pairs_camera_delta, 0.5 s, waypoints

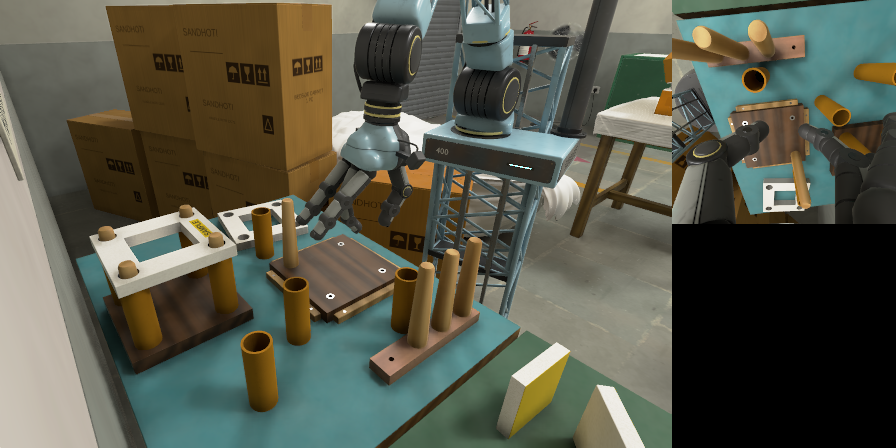R 63 -10 717, -6 89 45, -87 18 -46, 39, tips 0 -32 175, 30 124 157, 0 30 178, -30 122 160. Base. Camera 1453, 0 -88 -47

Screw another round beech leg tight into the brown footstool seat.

position x=+80 y=+41 z=-66 rotation rx=+0.0 ry=-43.3 rz=-23.7 grip=+1 thumb thumb_x=+0 thumb_y=+0 thumb_z=+0 index index_x=+0 index_y=+0 index_z=+1 middle middle_x=+0 middle_y=+0 middle_z=+0 ring ring_x=+0 ring_y=+3 ring_z=-3 | base forward=+0 left=+0 turn_left=+0.0
